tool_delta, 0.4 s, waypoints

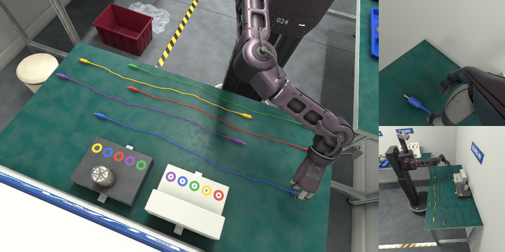R 368 639 126, 7 100 -3, -41 0 -91, 40, tips 13 12 105, 20 64 106, 5 66 105, -8 34 56, -18 33 50. Base. Camera 713, 5 90 44, 100 -6 0

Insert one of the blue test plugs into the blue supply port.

R508500513500500498479t500510500i500490500m500488500r499500500l500500501 B500500500
